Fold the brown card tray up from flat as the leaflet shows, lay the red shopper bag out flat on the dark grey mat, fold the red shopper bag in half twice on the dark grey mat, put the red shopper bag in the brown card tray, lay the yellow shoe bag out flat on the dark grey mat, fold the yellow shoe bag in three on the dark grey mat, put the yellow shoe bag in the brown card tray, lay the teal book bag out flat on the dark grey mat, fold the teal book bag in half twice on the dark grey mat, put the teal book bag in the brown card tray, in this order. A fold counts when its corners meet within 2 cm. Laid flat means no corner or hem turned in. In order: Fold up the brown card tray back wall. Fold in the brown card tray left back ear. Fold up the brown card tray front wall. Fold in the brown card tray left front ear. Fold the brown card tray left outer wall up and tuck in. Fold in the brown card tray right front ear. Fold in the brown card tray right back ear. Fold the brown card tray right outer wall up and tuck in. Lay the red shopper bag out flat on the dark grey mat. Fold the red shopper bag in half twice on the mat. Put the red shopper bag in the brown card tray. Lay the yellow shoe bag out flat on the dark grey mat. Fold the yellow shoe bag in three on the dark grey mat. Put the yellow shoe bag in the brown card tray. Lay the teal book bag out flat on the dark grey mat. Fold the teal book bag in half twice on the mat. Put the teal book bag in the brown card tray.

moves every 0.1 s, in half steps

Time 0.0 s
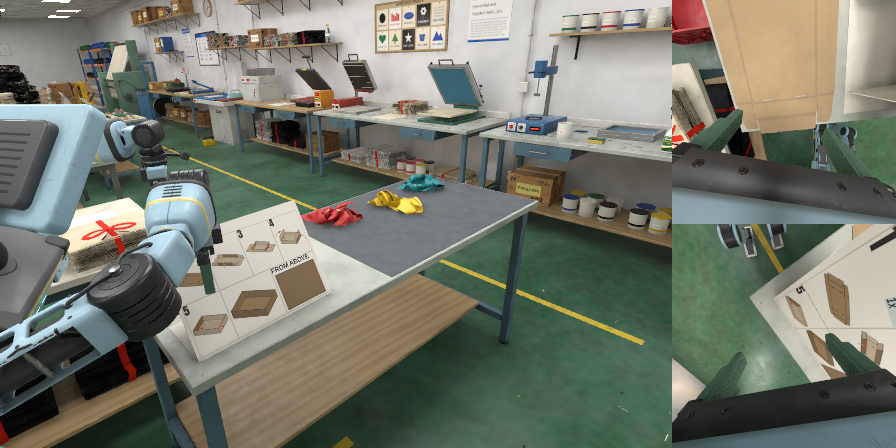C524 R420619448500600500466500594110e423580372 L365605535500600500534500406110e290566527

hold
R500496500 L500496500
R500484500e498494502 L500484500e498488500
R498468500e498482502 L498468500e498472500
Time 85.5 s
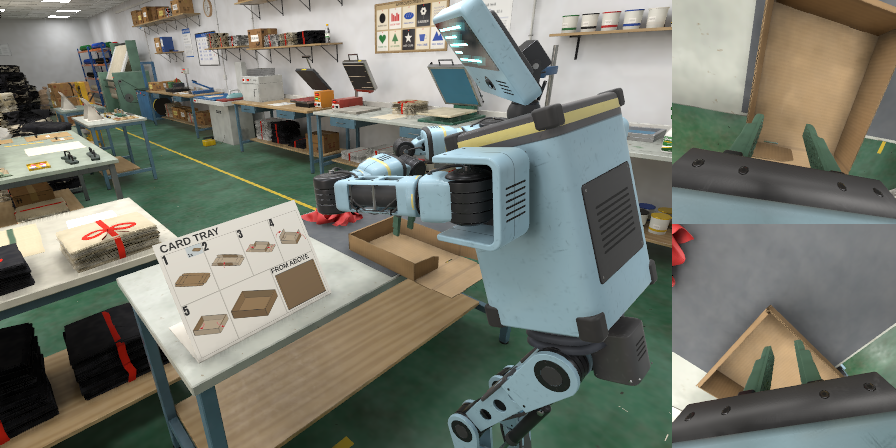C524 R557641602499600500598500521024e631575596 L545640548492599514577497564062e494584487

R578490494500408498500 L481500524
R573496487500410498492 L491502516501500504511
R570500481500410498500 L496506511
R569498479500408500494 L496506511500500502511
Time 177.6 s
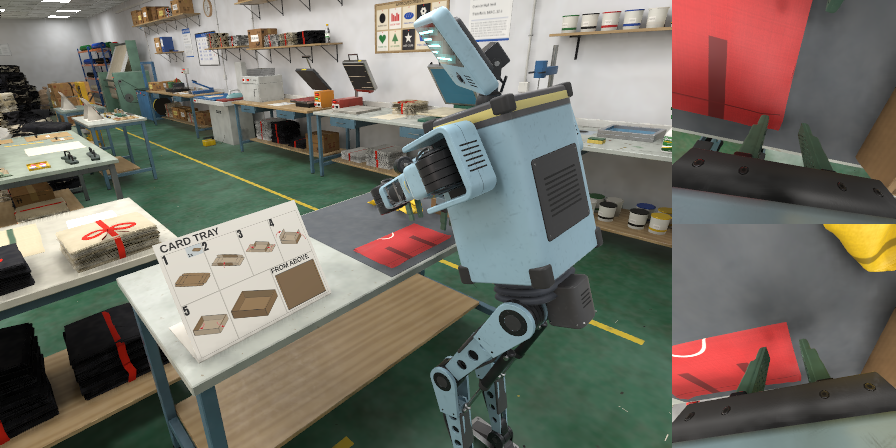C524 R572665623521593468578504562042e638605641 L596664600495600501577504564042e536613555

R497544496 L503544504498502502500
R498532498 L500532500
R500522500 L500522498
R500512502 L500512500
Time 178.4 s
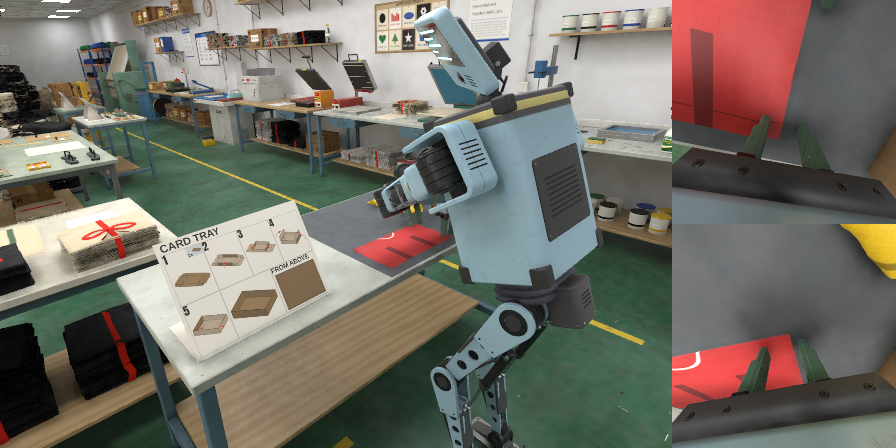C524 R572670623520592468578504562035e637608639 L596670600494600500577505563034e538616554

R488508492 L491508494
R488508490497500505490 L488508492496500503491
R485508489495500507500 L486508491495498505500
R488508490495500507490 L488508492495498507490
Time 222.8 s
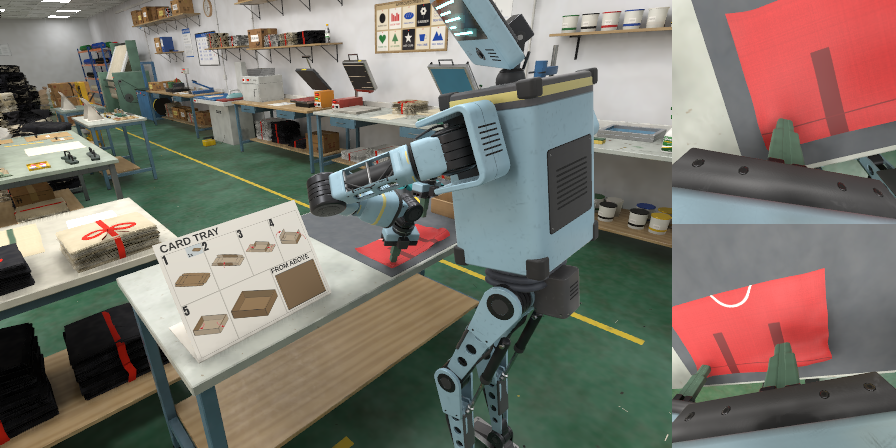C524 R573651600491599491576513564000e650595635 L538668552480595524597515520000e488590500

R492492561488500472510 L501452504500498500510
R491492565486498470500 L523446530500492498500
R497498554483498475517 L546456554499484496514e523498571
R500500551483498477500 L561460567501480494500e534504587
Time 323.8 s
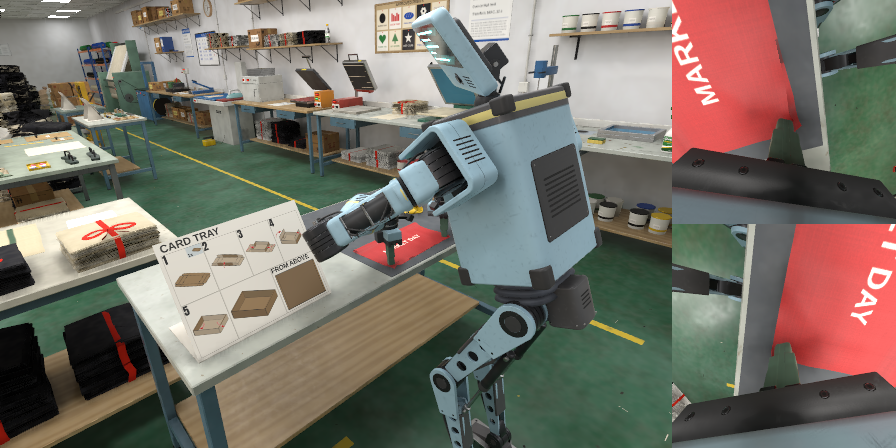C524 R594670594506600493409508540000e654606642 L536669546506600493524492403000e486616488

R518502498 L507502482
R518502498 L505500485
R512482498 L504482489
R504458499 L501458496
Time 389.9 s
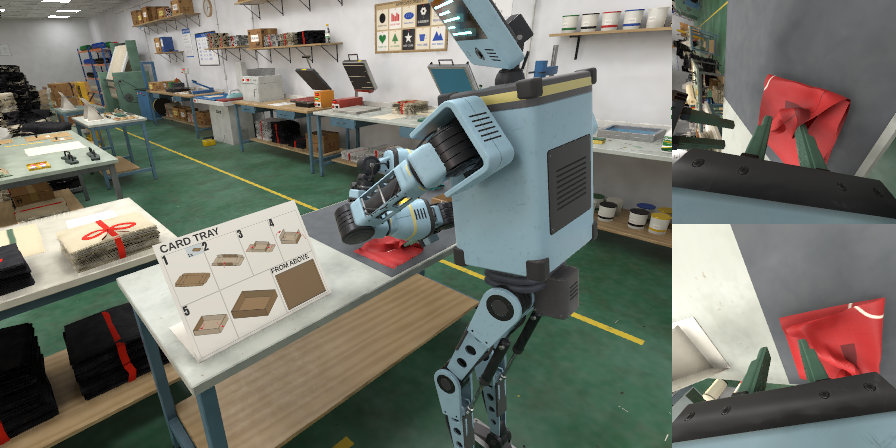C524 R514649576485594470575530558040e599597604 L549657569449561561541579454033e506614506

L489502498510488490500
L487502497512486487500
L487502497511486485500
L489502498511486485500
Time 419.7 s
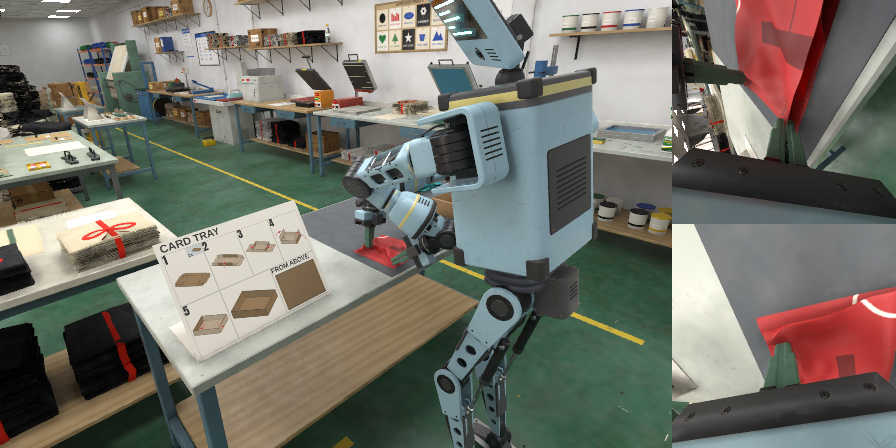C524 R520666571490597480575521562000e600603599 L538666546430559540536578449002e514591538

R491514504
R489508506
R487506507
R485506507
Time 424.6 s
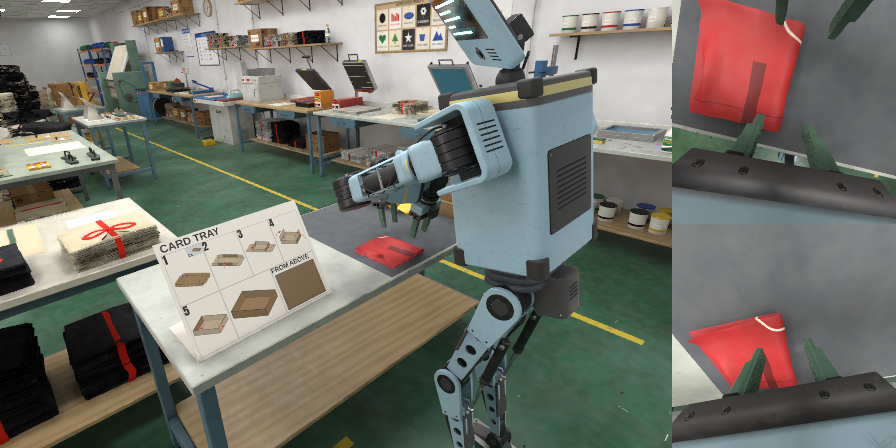C524 R542656595512598487573500568054e611597616 L563654573483597518573500568054e505598524

L498500498
hold
hold
L463504487503504493479
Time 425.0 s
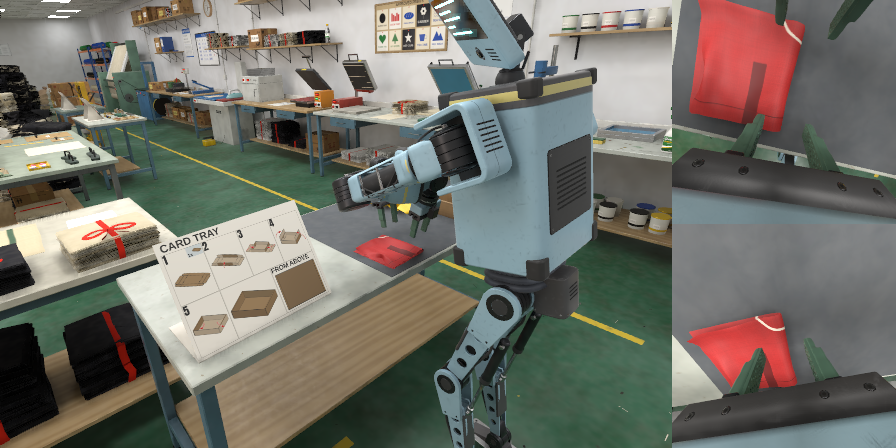C524 R542655595513598486573500568054e611597616 L562654572483597519574499568054e505598524

L425506473505508485460
L407506464506508480460
L410508468506508480463e436468387
L415510483503508483500
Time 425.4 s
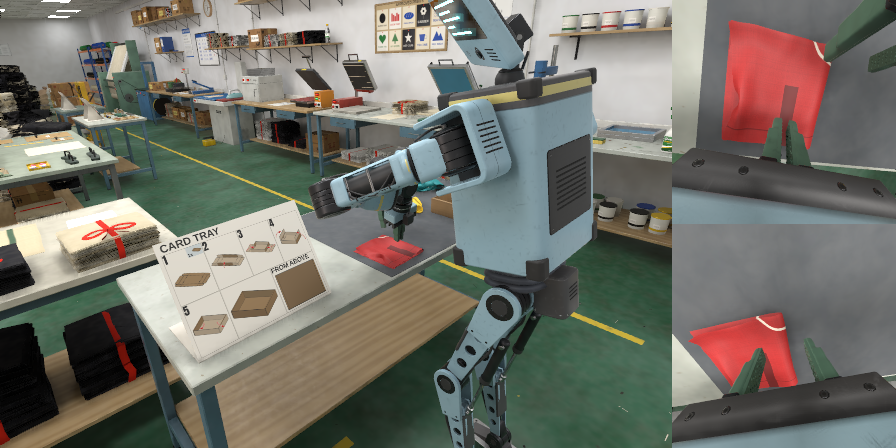C524 R542656595513598487573500568054e611597616 L542656566498597523577486563001e490593502

L420512500501506485500
L422516516497502486500
L422522528496500489500
L426522536496500491500
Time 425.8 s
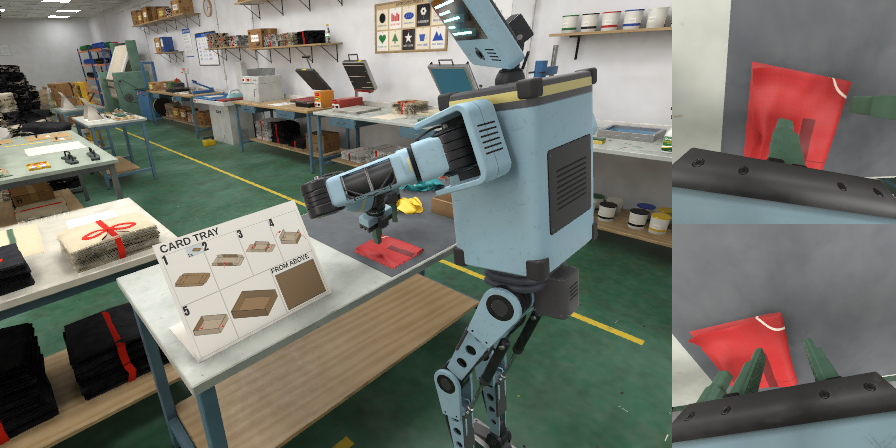C524 R542655595513598487573500568054e611597616 L525660570508597521576480562000e486589492

L432524535494500493500
L450526523497500495500
L465526509
L476522501500500500500
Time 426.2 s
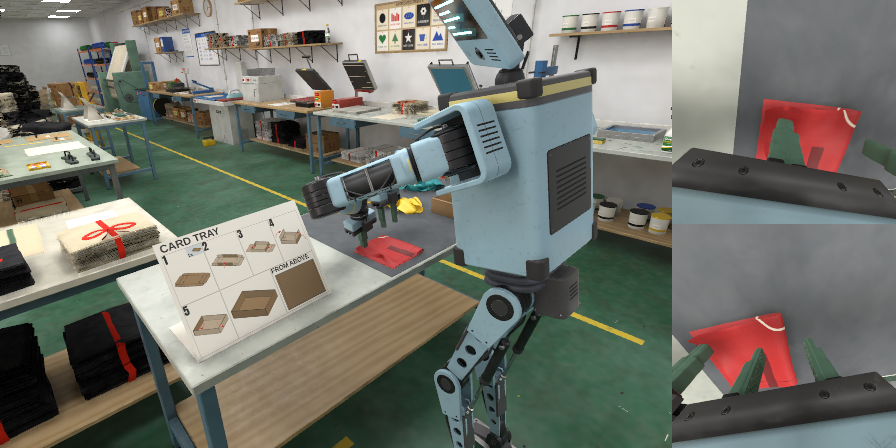C524 R542656595513598486573500568054e611597616 L516665574512597519576479562000e487590493

L480518500
L482514502e498496502
L482510502
L482506502
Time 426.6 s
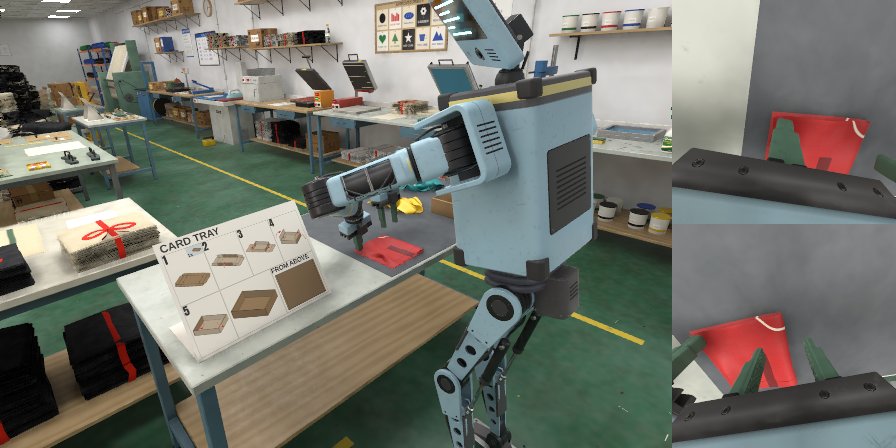C524 R542656595513598486573500568054e611597616 L511668575512598519576479562000e486589494

L484504499
L484504499
L486498501
L494476501
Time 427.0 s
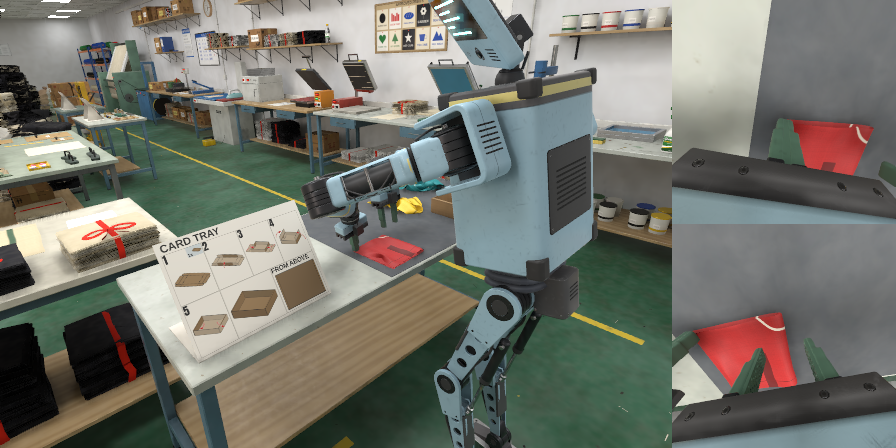C524 R542656595513598486573500568054e611597616 L508668575512598519576479562000e486589493

L504454497
L526454486501500504500
L548464478501500506500
L569476467502500508500
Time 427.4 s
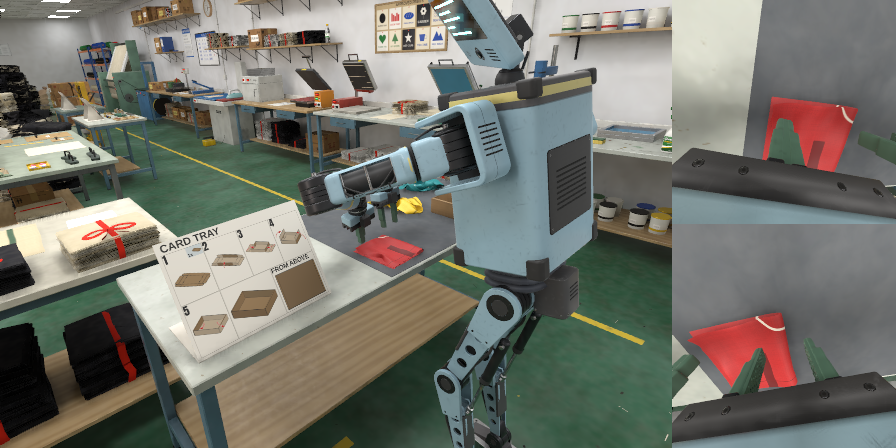C524 R542656595513598486573500568054e611597616 L513659572509598520576481562000e485586490

L582482463502500508500
L588486459502498510500e503506504
L588488461502498510512e508510517
L587490478500498510500
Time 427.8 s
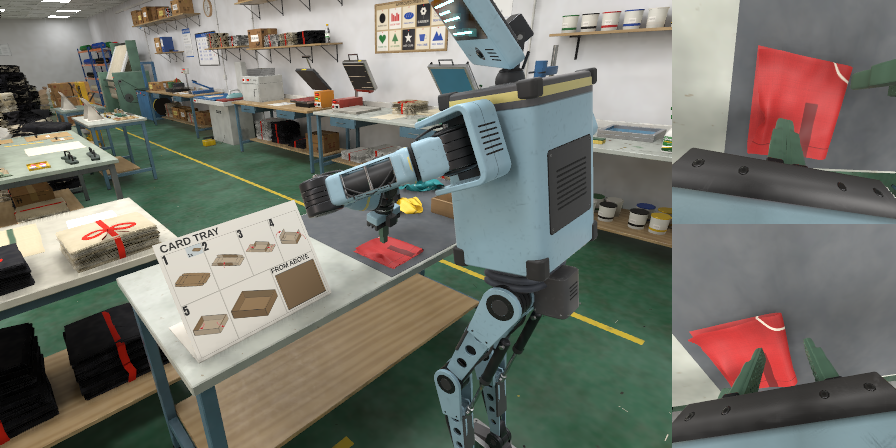C524 R542655595513598487573500568054e611597616 L534656563500598522577486562006e485588491

L587494496499496513533
L584494519499494515500
L585496535497492515528
L586498541497492515500e567526615
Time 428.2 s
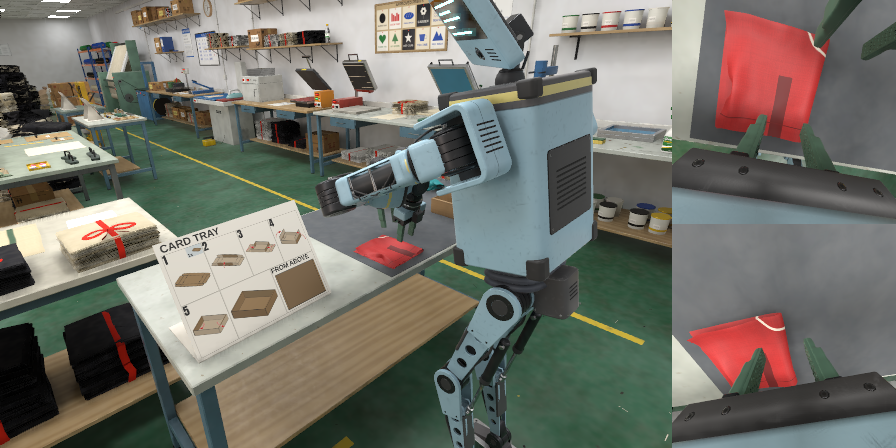C524 R542656595513598486573500568054e611597616 L553655567489597520574495567054e494595509

L582498540497492515500e571518606
R500500500 L548498525498494511500
L516498507
hold
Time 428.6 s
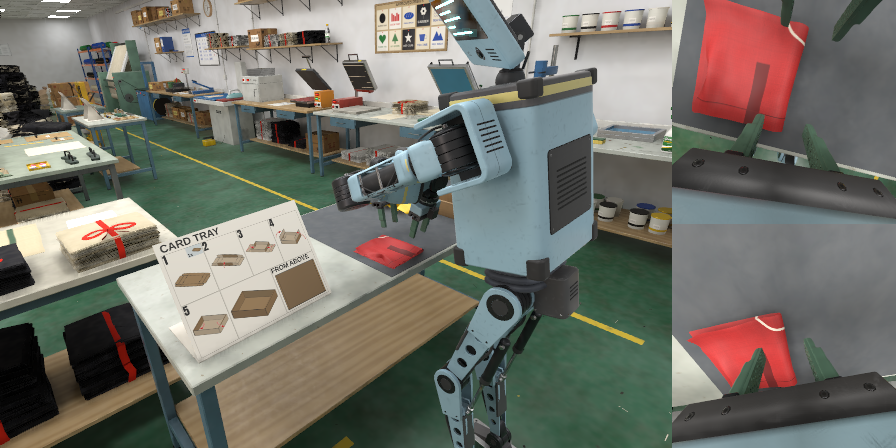C524 R542656595513598486573500568054e611597616 L562654572482596519572500569054e505598524

hold
hold
hold
R495532497497502505506 L500532498495500505506
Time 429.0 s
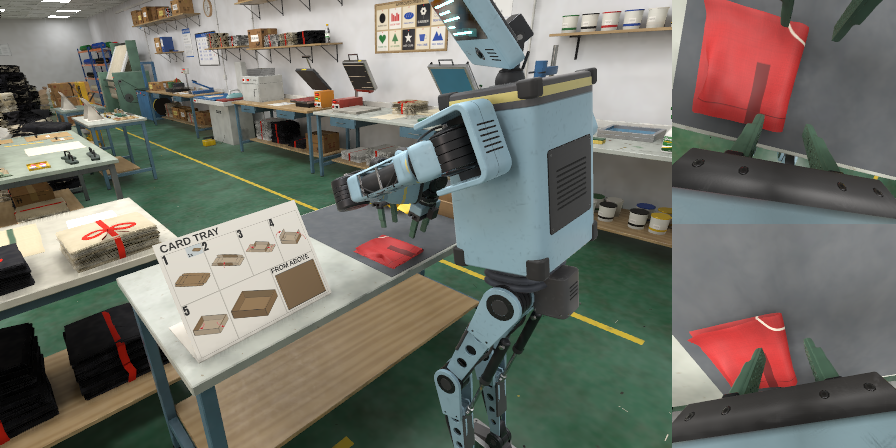C524 R541656595512598486573501568054e611597616 L562655572481596519572501569055e505598524

R491564494491504508507 L498564498491500508507
R494568493493502506500 L500568498493500506500
R496550499497502505500 L498552500497500505500
R498538498 L500538498
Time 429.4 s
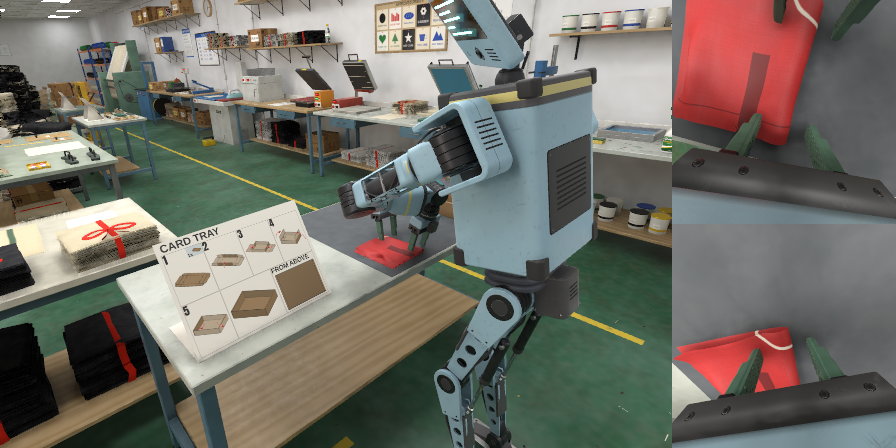C524 R540669594508598482574506566061e612603613 L561668571477596514572508569061e509603524

R500526500 L502522500
R500514500 L500512500e498498500
hold
hold
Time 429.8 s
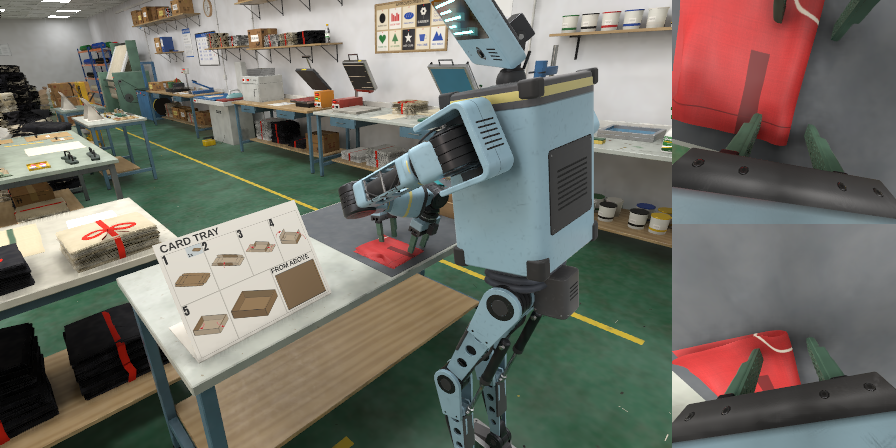C524 R540670594509598483575505566061e611603612 L561669572477596515572506569060e509603524

R492514493498500502479 L494510493498502500480
R485512487498500502460 L487508486498502500460
R479512480496498503466 L479508480
R482510481498498500461 L475508479498500500460
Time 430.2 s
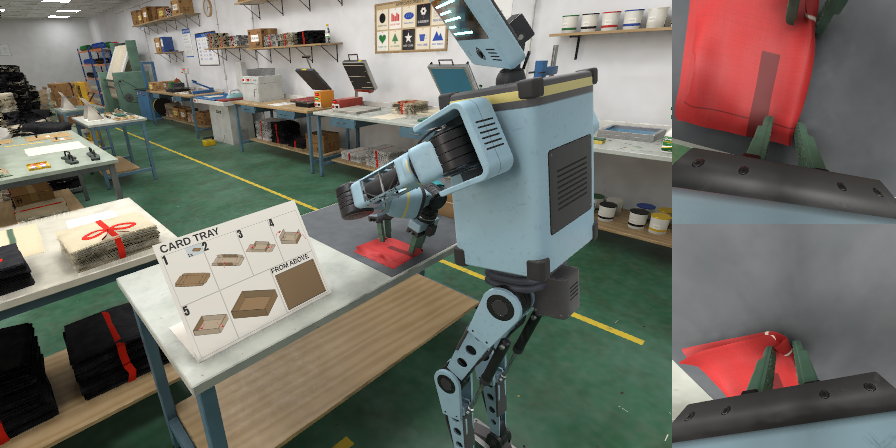C524 R537670591507598482574507567018e609603610 L559669569478596515573506568024e507603522

R485510485500500500500 L480506482498500500490
R487510488 L480506482498498500492
R488510490 L487508486498498500495
R491506494 L490502492498500500494
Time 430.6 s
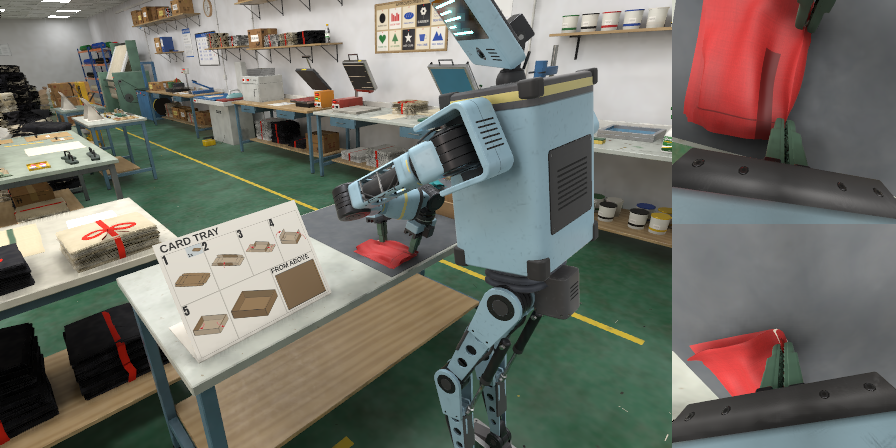C524 R535670589508598482574507567003e607603608 L557669567477596515572507569002e504603519

R495484497 L492482493498500500495
R496462499 L495460497
R498464502 L498464500e491478508
hold
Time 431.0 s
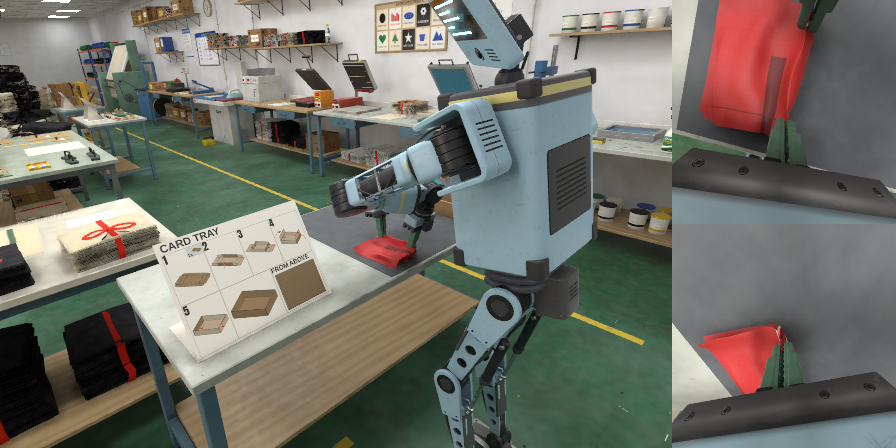C524 R534664589507598482574507567003e607601610 L556663566477596514572507569002e503600519

L502500500
hold
L500500500
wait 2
L505516503505500495500
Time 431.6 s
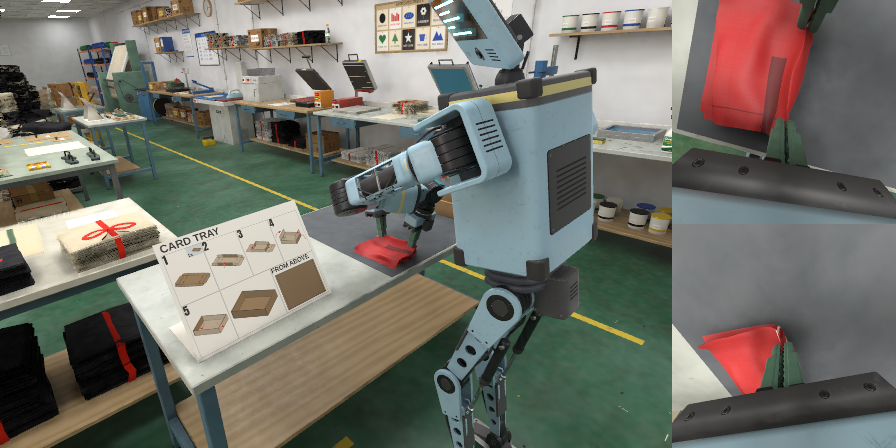C524 R535664589507598482574507567003e607601610 L556663566477596514572507569002e503599520

L508530507510500490510
L505522505509500492507
hold
L502502500500500498497
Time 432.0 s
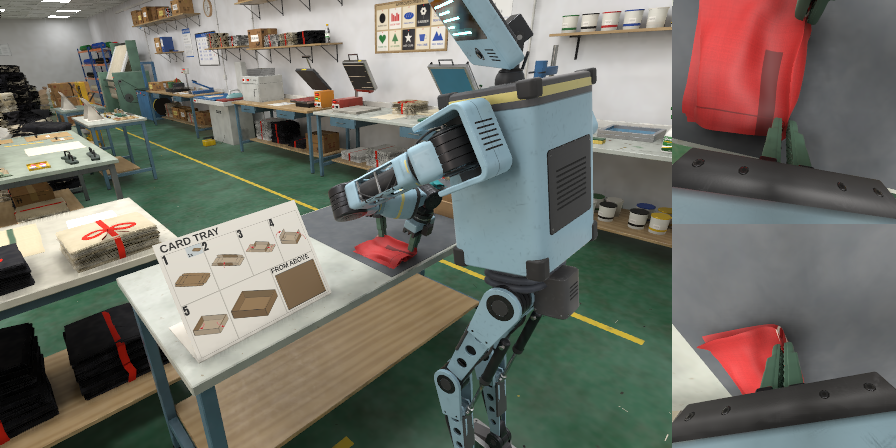C524 R535664589507598482574507567003e607601610 L557667567481596519572500569008e502602517

hold
hold
L500500500500500500507
hold
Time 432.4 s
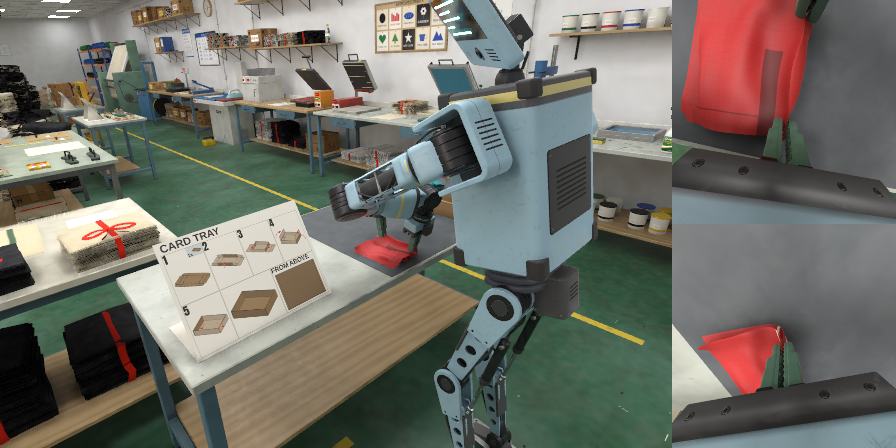C524 R535664589507598482574507567003e607601610 L557667567482597519572500569013e502602517

hold
hold
L502500502
L510500510
L520502518500500500503
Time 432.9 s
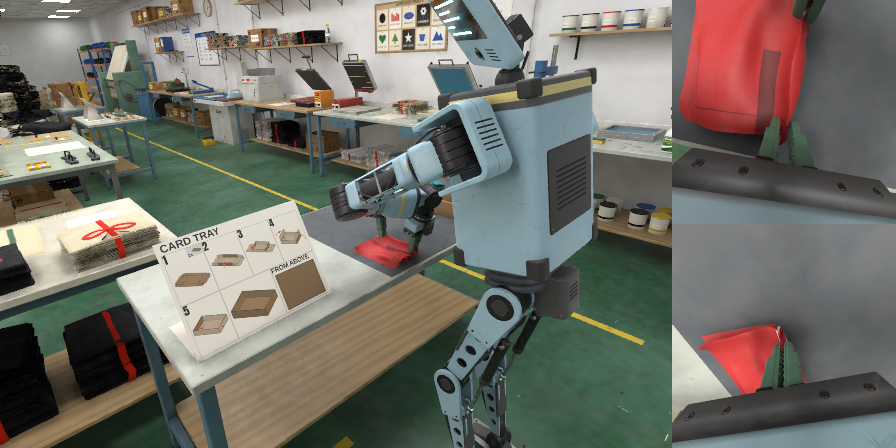C524 R535664589507598482574507567003e607601610 L558667568482597519572500569013e503602518

L523502522
L523496522500500500518
L513476514
L503454504500500500521e495478513
